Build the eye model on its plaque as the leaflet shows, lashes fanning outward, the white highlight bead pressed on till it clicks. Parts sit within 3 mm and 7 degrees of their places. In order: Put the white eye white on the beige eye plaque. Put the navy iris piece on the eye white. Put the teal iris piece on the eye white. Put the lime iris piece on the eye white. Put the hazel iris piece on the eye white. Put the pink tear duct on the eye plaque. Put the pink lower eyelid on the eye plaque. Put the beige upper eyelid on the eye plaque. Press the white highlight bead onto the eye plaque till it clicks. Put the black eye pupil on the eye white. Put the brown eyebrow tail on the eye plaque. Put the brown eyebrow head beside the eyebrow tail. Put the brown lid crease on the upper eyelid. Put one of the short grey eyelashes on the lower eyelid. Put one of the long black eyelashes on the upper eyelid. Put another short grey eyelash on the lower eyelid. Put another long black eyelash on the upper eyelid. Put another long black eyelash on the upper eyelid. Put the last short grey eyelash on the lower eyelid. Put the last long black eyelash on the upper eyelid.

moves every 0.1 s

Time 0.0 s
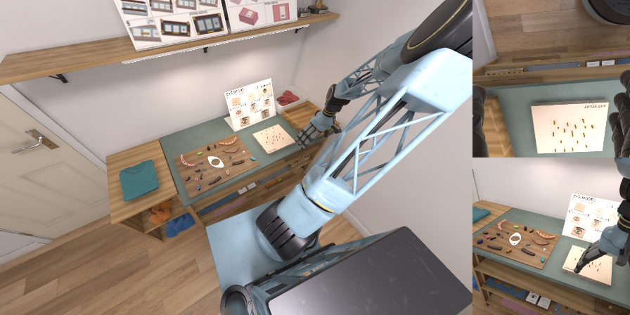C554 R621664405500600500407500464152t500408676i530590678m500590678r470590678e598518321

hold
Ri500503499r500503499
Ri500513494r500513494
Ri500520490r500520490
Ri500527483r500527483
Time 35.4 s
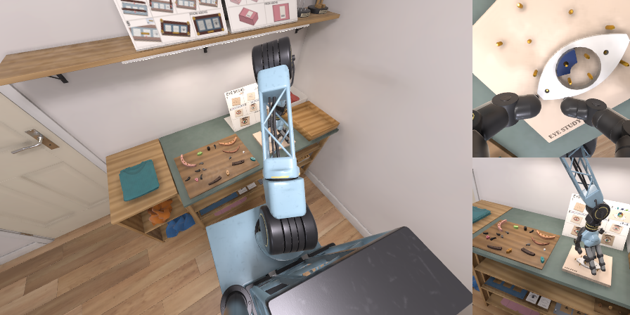C554 R570706446499600498598501483021t500477658i530624657m500521660r470624657e536552379

R466499458501459500500
R465499456501457500500
R464500456500456500500
R464500456500456500500
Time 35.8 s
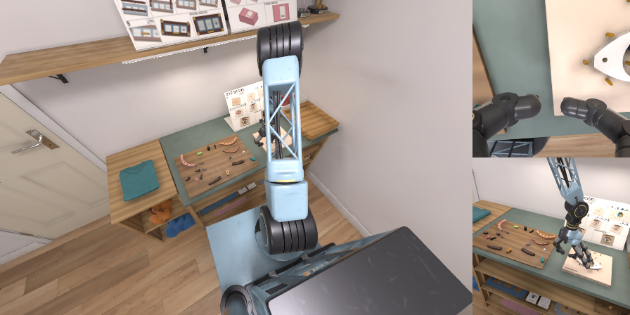C554 R558706431500600499594500535021t500477658i530624657m500521660r470624657e536541371

R464500456500456500500
R466499458500458500500
R468499461500461500500
R474501468500468501500
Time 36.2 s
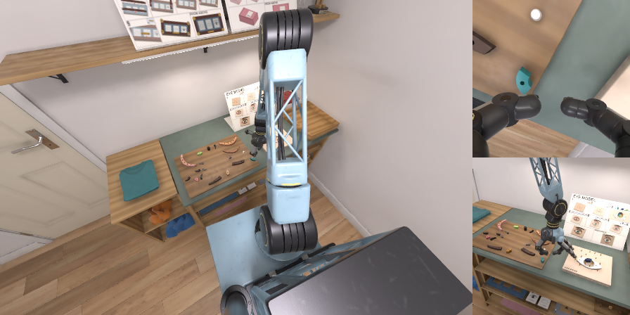C554 R543706412501600501553499585021t500477658i530624657m500521660r470624657e537533363

R481503475499476501500
R489506485499485501500
R494508492499493500500
R498507497500498500500
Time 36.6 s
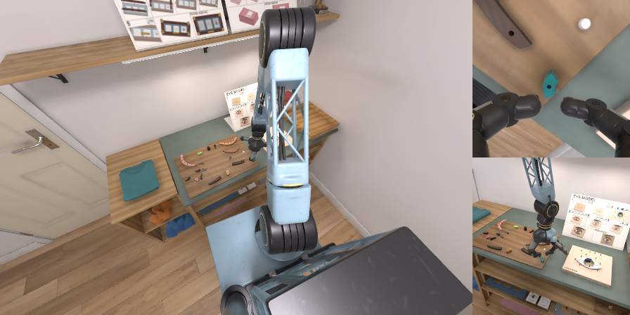C554 R538708406500600500536500593021t500477658i530624657m500521660r470624657e537532362

hold
hold
hold
hold
R500501500
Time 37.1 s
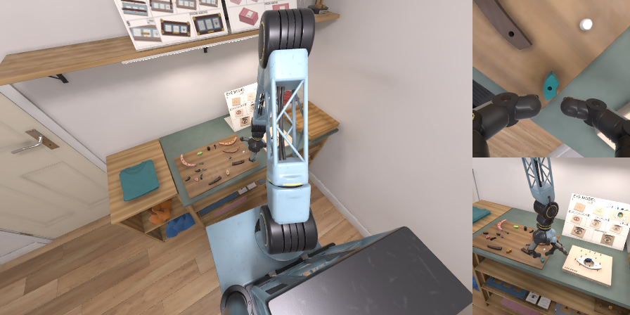C554 R538709406500600500536500593021t500477658i530624657m500521660r470624657e537533363

R499503500
R499508499
R499512499
R500514499
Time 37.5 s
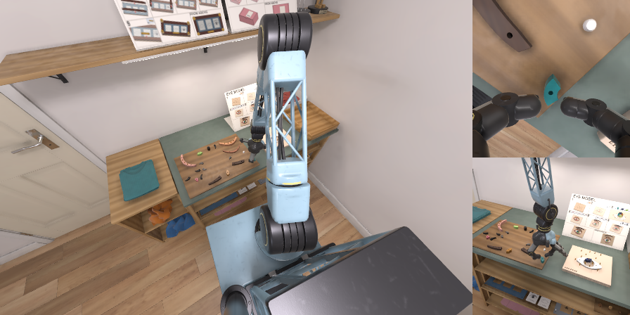C554 R538712406500600500536500593021t500477658i530624657m500521660r470624657e537535365

R500514500
R500510500
R500506500
hold
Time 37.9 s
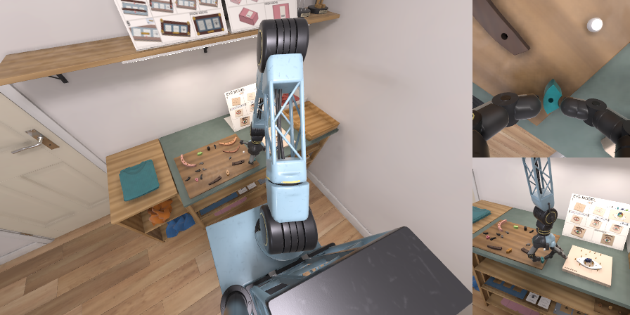C554 R538716406500600500536500593021t500477658i530624657m500521660r470624657e537538368

R500501500
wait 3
Rt500504500m500497500
R500500501t500505500m500495500
Rt500505500
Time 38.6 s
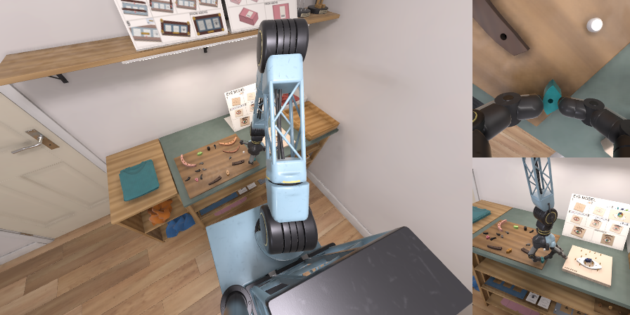C554 R538716406500600500536500593014t500480658i530624657m500517660r470624657e537538368

Rt500504500m500495500
R500499500t500503500m500495500
R500498500t500501499i500499501m500496498r500499501
R500496500t500503497i500493506m500492495r500493506
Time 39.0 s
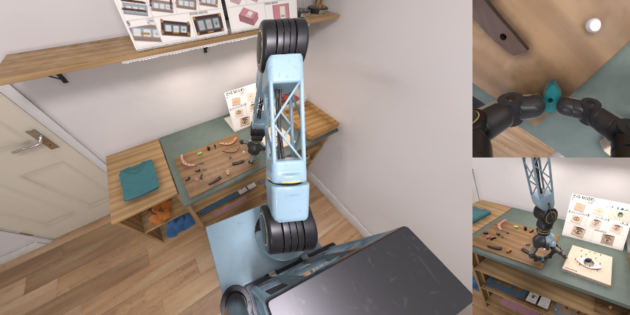C554 R538716406500600500536500593011t500481658i530624658m500516660r470624658e537538368

R500493500t500506495m500488492
R501484500t500506496i500492506r500492506
R502476501t500508496i500492506m500488494r500492506
R506472507500501500500i500492506r500492506
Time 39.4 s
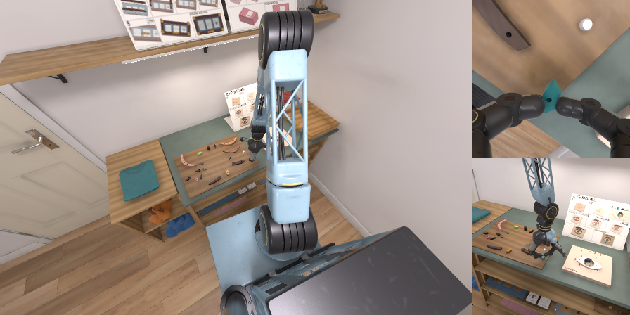C554 R538710407500600501536499593011t500481658i530615665m500515660r470615665e537533364

R512476513499502500500i500492505r500492505
R523485524499504500500i500492505r500492505
R532493533500505500500i500492505r500492505
R540498542500506500500i500492505r500492505
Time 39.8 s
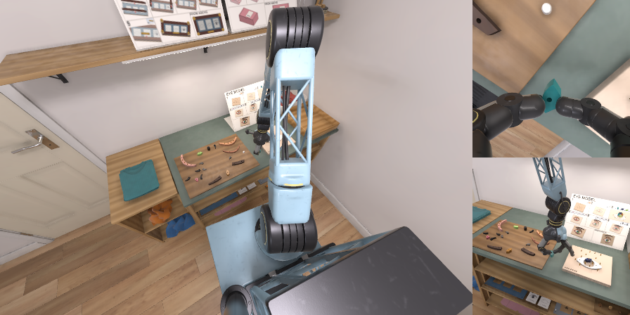C554 R548703417500600500541500591011t500481658i530604672m500515660r470604672e541532362

R544500546500507500500i500493504r500492504
R547501548500507500500e528520518
R546501547501507500500
R544500545501507500500i500498501r500497501
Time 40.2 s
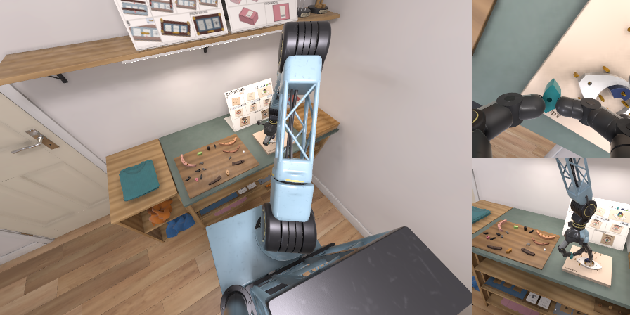C554 R566703436500600499550501587011t500481658i530599675m500515660r470597675e551539369

R540500541501506500500
R531503533501505500500
R522506523
R511508513501502499500
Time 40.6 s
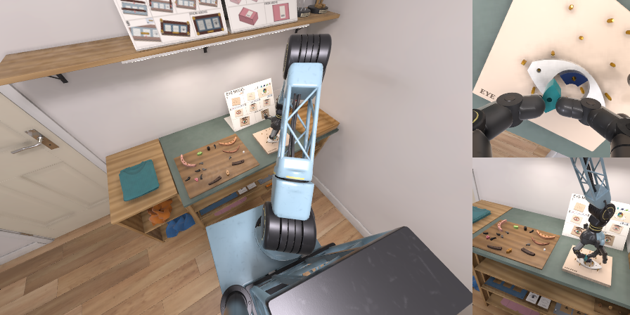C554 R578705448500600500555501584011t500481658i530598676m500515660r470595676e558547375

R505508505
R501505502
hold
hold
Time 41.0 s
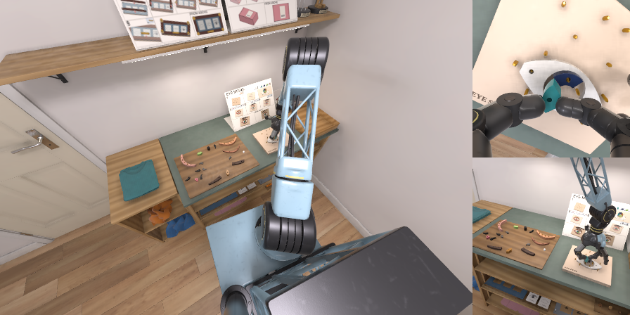C554 R579706449500600500556500583011t500481658i530598676m500515660r470595676e558550377

R500500499
hold
hold
Ri500505497r500506497
Ri500508496r500508496
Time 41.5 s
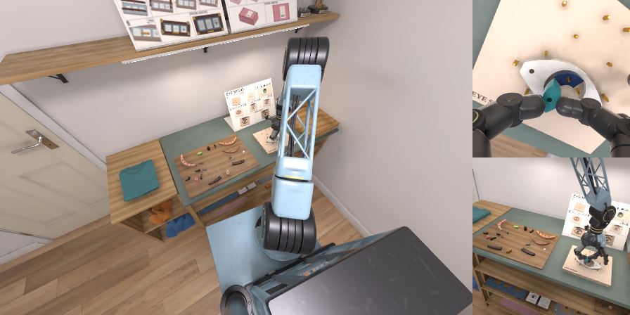C554 R579706449500600500556500583011t500481658i530598675m500515660r470596675e558549377

Ri500508496r500508496
Ri500508495r500508496
Ri500508495r500508495
Ri500508495r500508495
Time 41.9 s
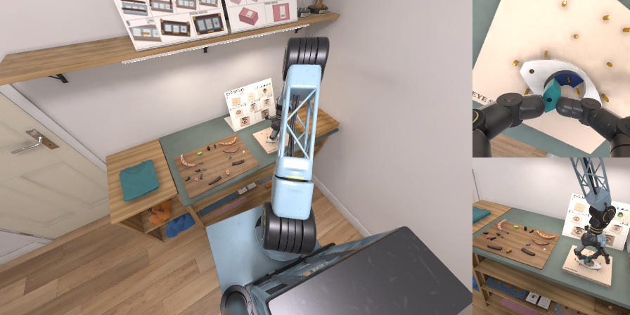C554 R579706449500600500556500583011t500481658i530609669m500515660r470607670e558549377

Ri500508495r500508495
Rr500508495
hold
hold
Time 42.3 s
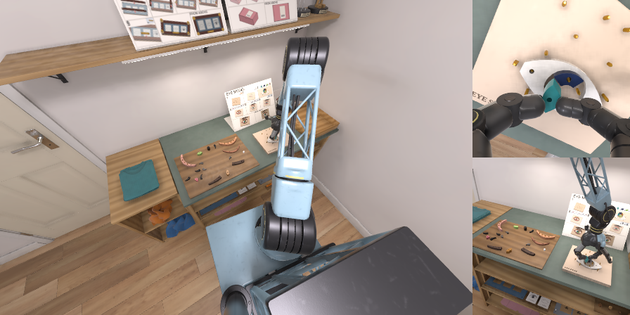C554 R579706449500600500556500583011t500481658i530615665m500515660r470616664e558549377

R500500500499499501500
R501500500497497501500
R502501500496496500500
R501502501495496500500
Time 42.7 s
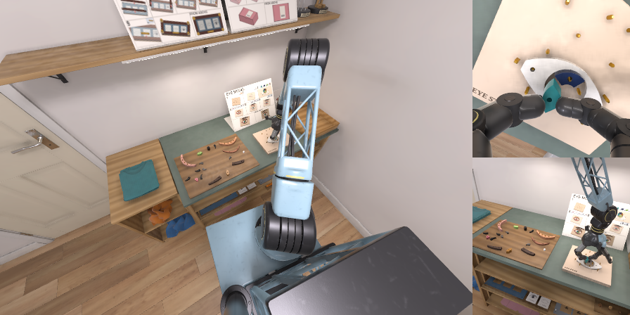C554 R579707449500600497553503585011t500481658i530615665m500515660r470617664e559551378

R500502501496496500500
R501503501497497500500
R501503500498498500500
R500504499
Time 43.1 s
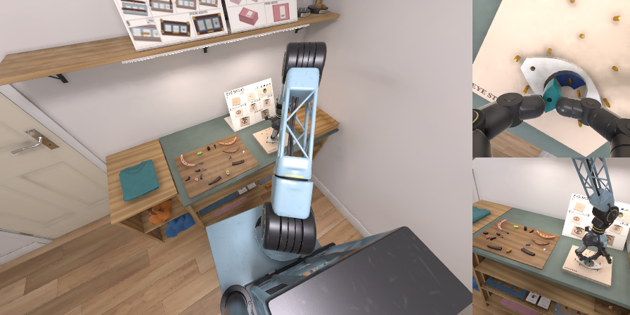C554 R580708449500600492549507587011t500481658i530615665m500515660r470617664e559554379

R500504500
R500504501
R500504501
R500505500
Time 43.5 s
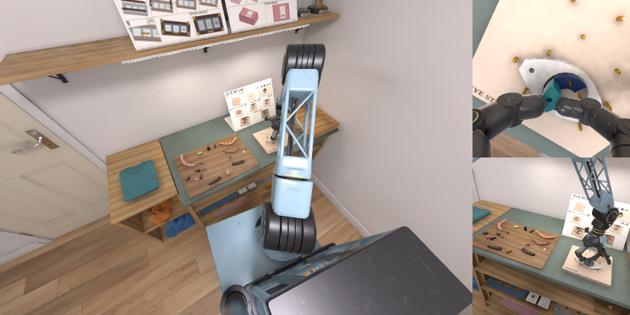C554 R580710449500600492549507587011t500481658i530615665m500515660r470617664e559555380

R500505500
R500505500
R500505500
R500505500
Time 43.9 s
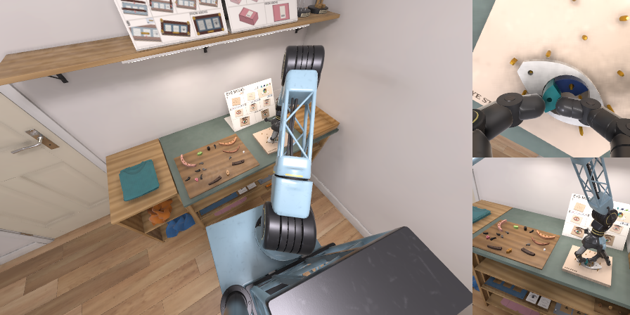C554 R580712449500600492549507587011t500481658i530615665m500515660r470617664e559556381

R500505500
hold
hold
hold
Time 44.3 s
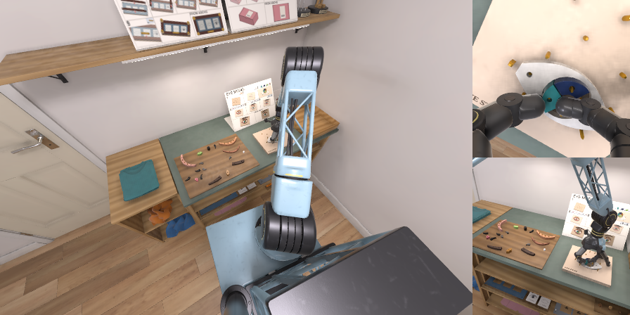C554 R580713449500600492549507587011t500481658i530615665m500515660r470617664e559557382

hold
Rt500506497m500491495r500505496
Rt500502499i500501499m500497499r500502499
Rt500499500i500501500m500501500r500499501
hold
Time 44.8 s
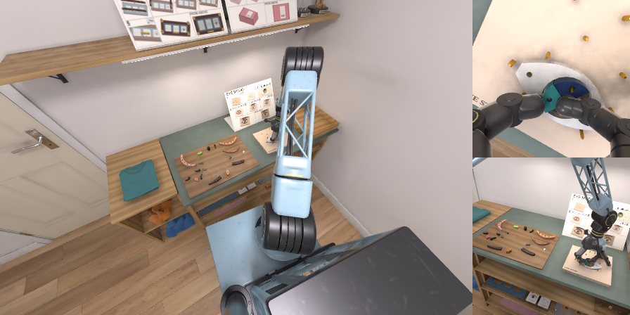C554 R580713449500600492549507587011t500481658i530615665m500515660r470618663e559557382

Rt500498500
Rm500502500
Rt500498500i500498501m500503500
Ri500498502
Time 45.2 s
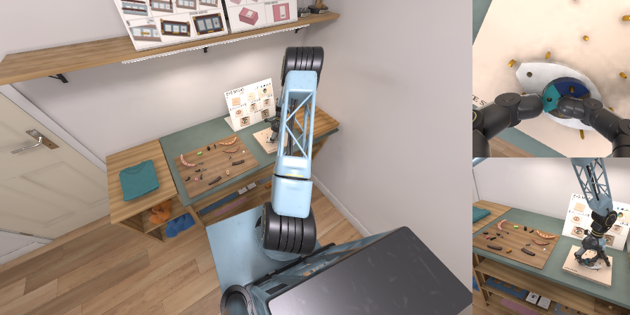C554 R580713449500600492549507587015t500479658i530614665m500517660r470617664e559557382

R500499500i500497502
R500498500i500498501
R500496500i500501500
R499495500i500503498
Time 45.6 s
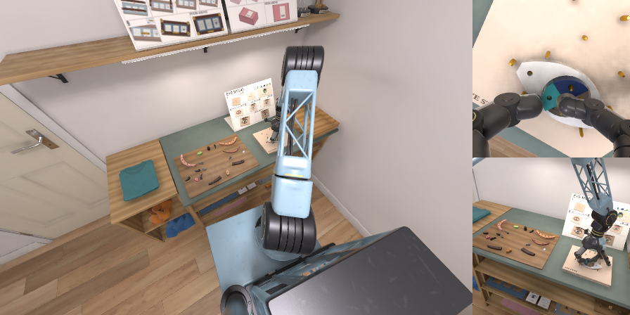C554 R580712449500600492549507587017t500478658i530612668m500519660r470617664e559556381

R499495500i500506496
R500497500i500507494r500504497
Ri500507494r500505495
Ri500509493r500506495
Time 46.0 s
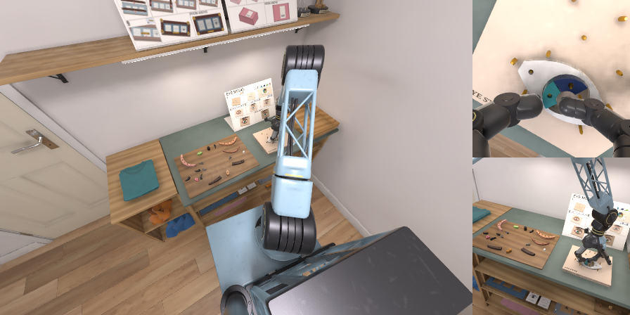C554 R580711449500600492549507587017t500478658i530616664m500519660r470620661e559556381

Ri500509492
Ri500505496r500503497
R500498500t500498500i500503497m500503500
R500494500r500501499
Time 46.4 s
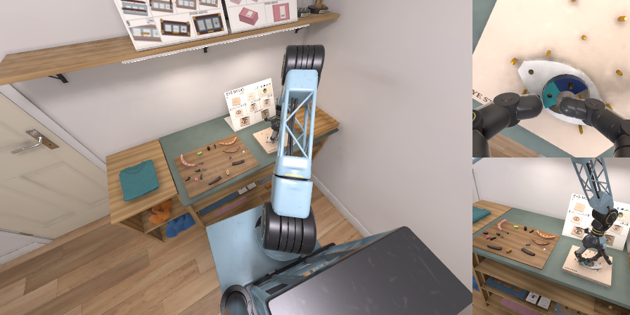C554 R580710449500600492549507587019t500478658i530623658m500520660r470621660e559556381

R497490499m500502500r500505496
R491487498500498500500i500501499r500505496
R480489496500496500500r500502498
R467494492501493500500
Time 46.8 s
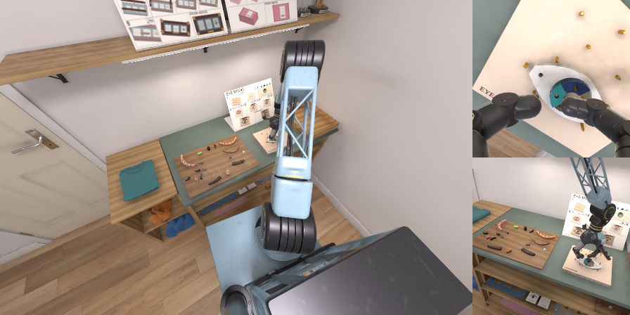C554 R575706448500600492546507589021t500477658i530624657m500521660r470624658e557552379

R454499489501490500500r500501499
R443499487501488500500
R437499485500487500500
R434500485501486500500
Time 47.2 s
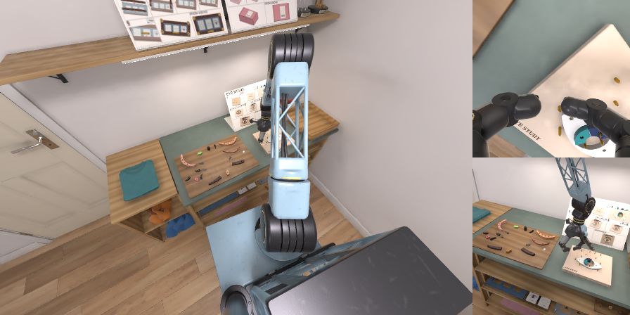C554 R552706443501600494530506595021t500477658i530624657m500521660r470623658e546547376

R434500485501485500500
R433500484501486501500
R434499485501486501500
R434499485501486501500
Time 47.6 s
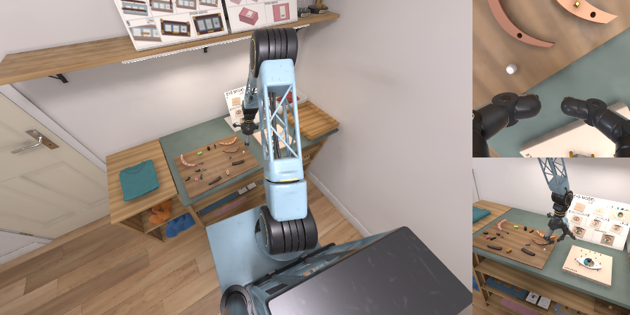C554 R525706437502600496511504599021t500477658i530624657m500521660r470623658e533544372

R434500485500486500500
R434501485500486501500
R434500485501486501500
R435500484501486501500
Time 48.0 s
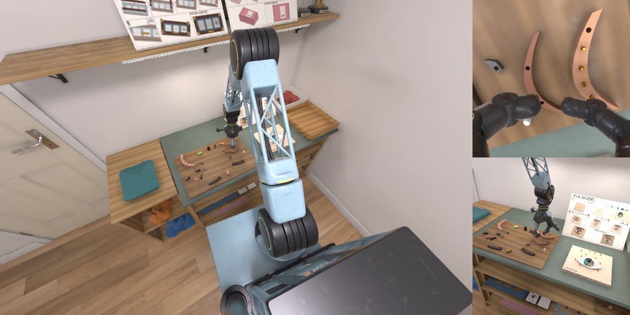C554 R498706431502600498491503600021t500477658i530624657m500521660r470623658e519543369

R433500484501486501500
R434500485501486501500
R435500486501486501500
R434500485501486501500
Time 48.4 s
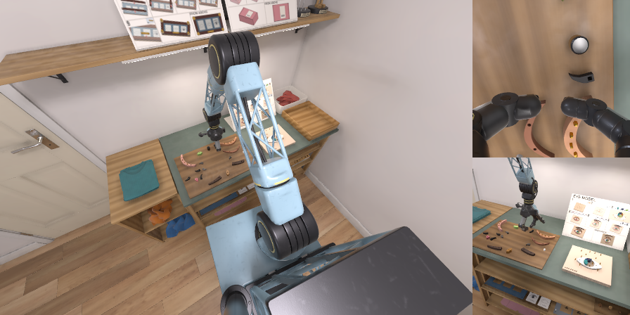C554 R472706425502600499471501596021t500477658i530624657m500521660r470623658e506544365

R436500485500486501500
R439499486500487501500e476508495
R449500488501489501500
R461503490501491501500
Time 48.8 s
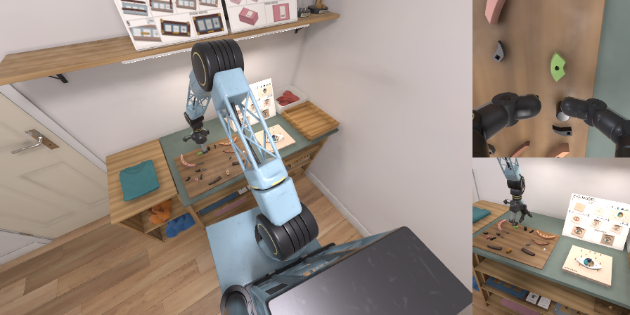C554 R449706419501600500455501589021t500477658i530624657m500521660r470623658e495547363

R475505494500494501500
R487507497500497501500
R496507500
R499504500
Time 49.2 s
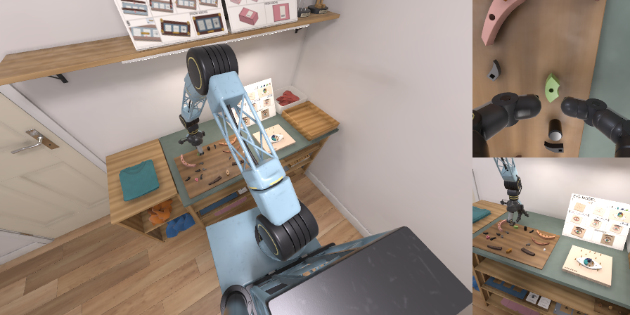C554 R444709418500600500452500588021t500477658i530624657m500521660r470623658e491550363

hold
hold
R500501500
R500503500
R500508500
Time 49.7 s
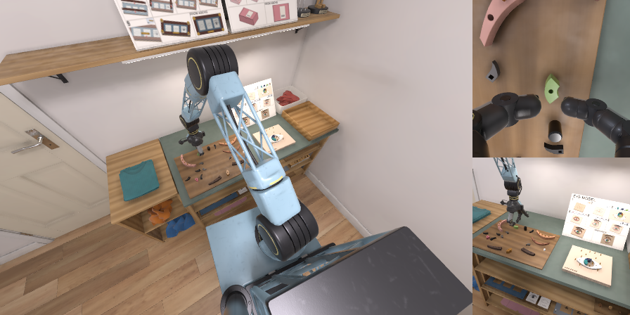C554 R444709418500600500452500588021t500477658i530624657m500521660r470623658e491550363

R501512500500501500500
R500514500
R500513500
R500510500
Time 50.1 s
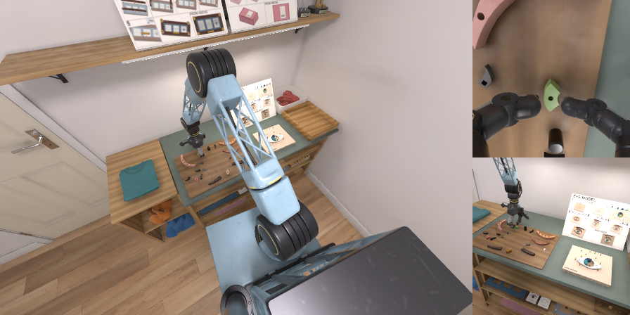C554 R444714418500600500453500588021t500477658i530624657m500521660r470623658e490554365

R501506500
R500502500
hold
R500500500
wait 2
R500500500t500504500m500496500r500501499
